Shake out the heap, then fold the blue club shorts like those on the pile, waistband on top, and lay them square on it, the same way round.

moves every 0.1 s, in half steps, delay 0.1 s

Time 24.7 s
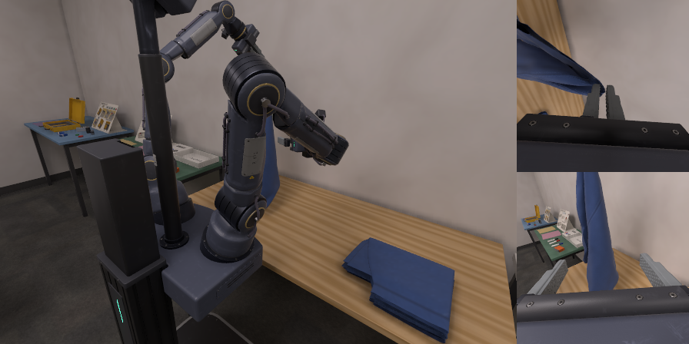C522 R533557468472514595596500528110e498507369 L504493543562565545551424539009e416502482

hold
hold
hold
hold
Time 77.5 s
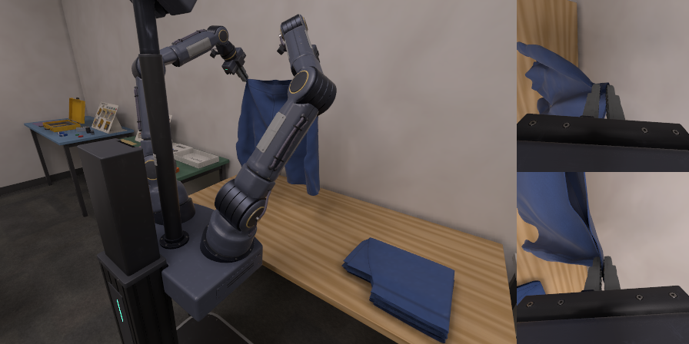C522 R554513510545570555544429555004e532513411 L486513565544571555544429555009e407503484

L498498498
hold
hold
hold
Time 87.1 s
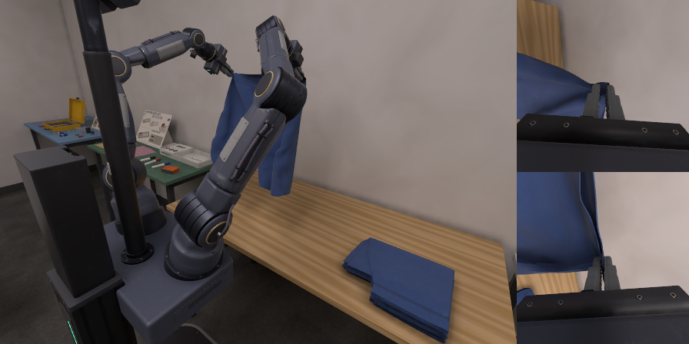C522 R540507501553554566534416542004e512513393 L470507557553553566534415541009e385503468

hold
L498498498
hold
hold
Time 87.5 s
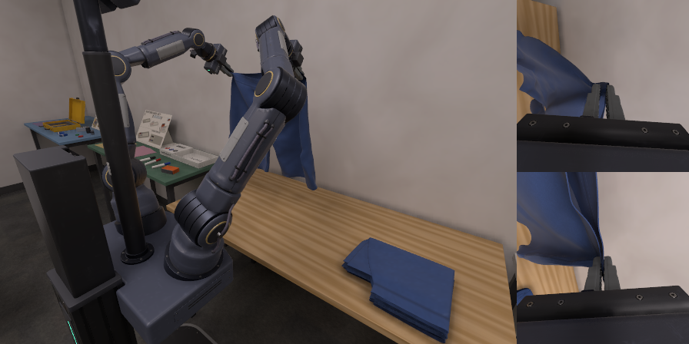C522 R540507501553553566533415542004e512513393 L470507557553553566534415541009e385503468

hold
hold
hold
hold
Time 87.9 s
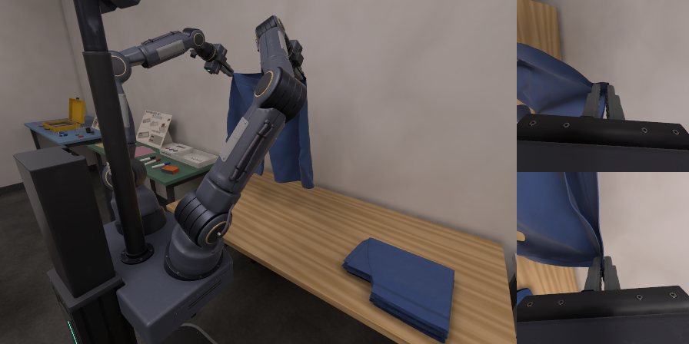C522 R540507501553553566533415542004e512513393 L470507557553553566534415541009e385503468

hold
hold
hold
hold
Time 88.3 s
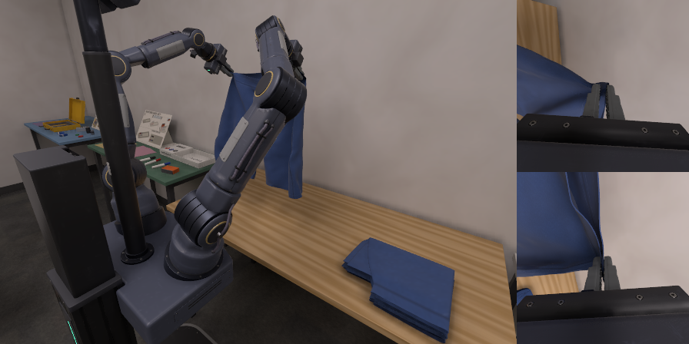C522 R539507501553553566533415542004e512513393 L470507557553553566534415541009e385503468

hold
hold
hold
hold
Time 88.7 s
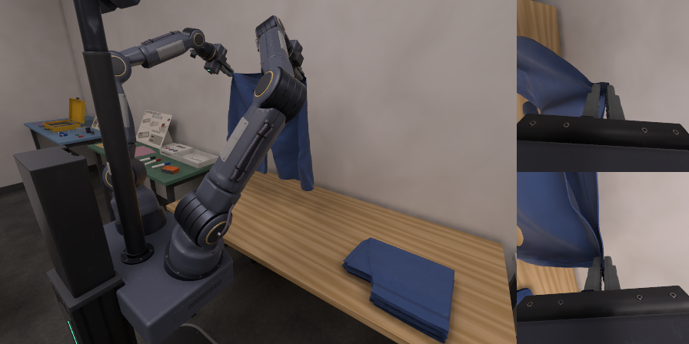C522 R540507501553553566533415542004e512513393 L470507557553553566534415541009e385503468

hold
hold
hold
hold
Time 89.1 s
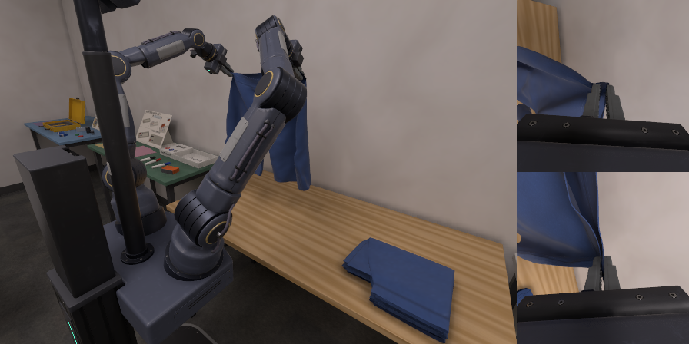C522 R540507501553553566533415542004e512513393 L470507557553553566534415541009e385503468

hold
hold
hold
hold
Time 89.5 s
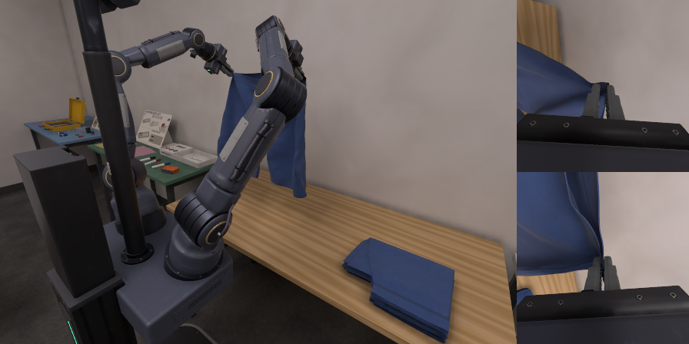C522 R540507501553553566533415542004e512513393 L470507557553553566534415541009e385503468

hold
hold
hold
hold
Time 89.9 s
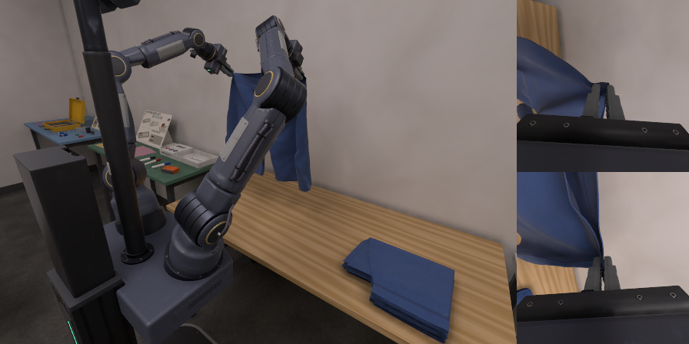C522 R540507501553553566533415542004e512513393 L470507557553553566534415541009e385503468

hold
hold
hold
hold
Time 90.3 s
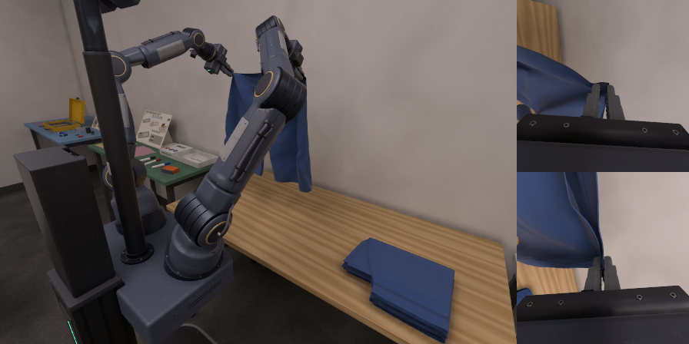C522 R540507501553553566533415542004e512513393 L470507557553553566534415541009e385503468

hold
hold
hold
hold
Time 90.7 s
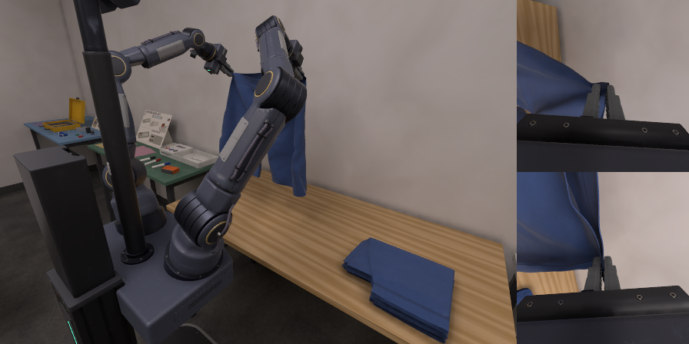C522 R540507501553553566533415542004e512513393 L470507557553553566534415541009e385503468

hold
hold
hold
hold
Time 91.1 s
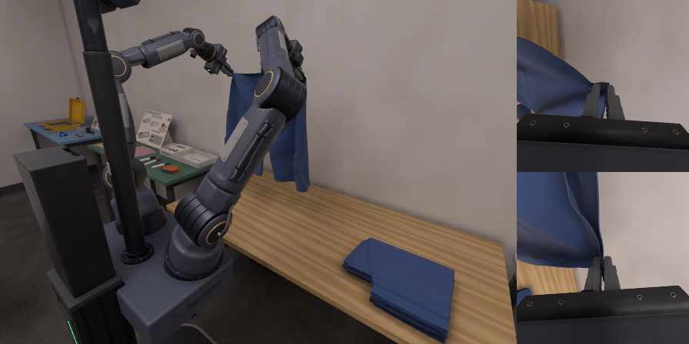C522 R540507501553553566533415542004e512513393 L470507557553553566534415541009e385503468

hold
hold
hold
hold
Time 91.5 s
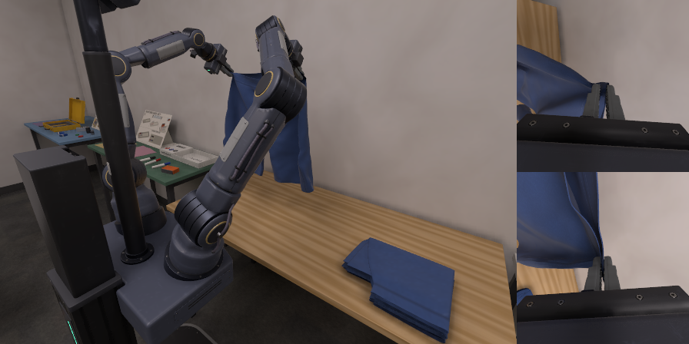C522 R540507501553553566533415542004e512513393 L470507557553553566534415541009e385503468

hold
hold
hold
hold
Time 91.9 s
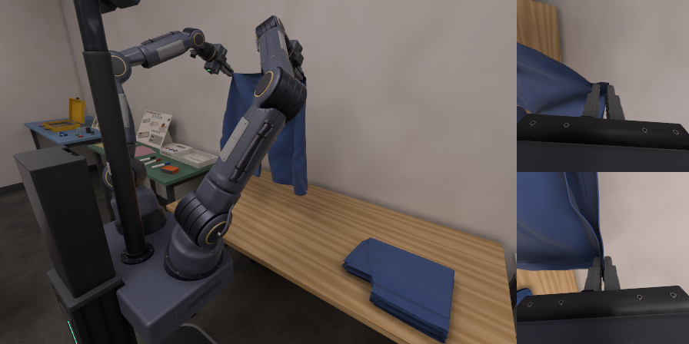C522 R540507501553553566533415542004e512513393 L470507557553553566534415541009e385503468

hold
hold
hold
hold
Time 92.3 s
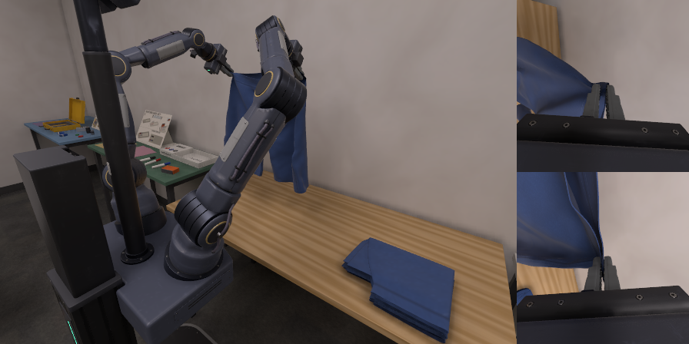C522 R540507501553553566533415542004e512513393 L470507557553553566534415541009e385503468

hold
hold
hold
hold
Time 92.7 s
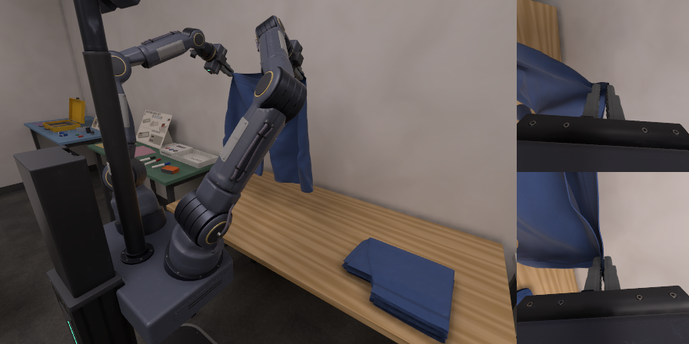C522 R540507501553553566533415542004e512513393 L470507557553553566534415541009e385503468

hold
hold
hold
hold
